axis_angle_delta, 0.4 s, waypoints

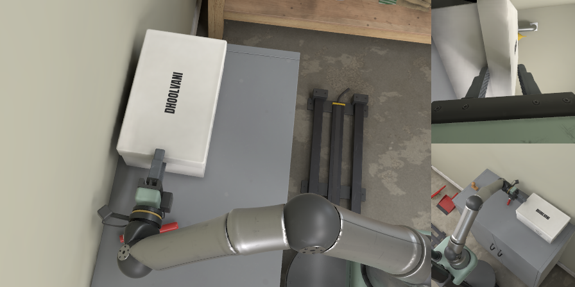R 626 -137 108, -3 -99 -16, 0 -16 99, 47. Camera 469 184 1133, 4 -35 -94, -99 -13 1

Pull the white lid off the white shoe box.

position: 0.0 0.0 0.8; rotation: 1.00 -0.03 0.04 1.3; gripper: 4.7
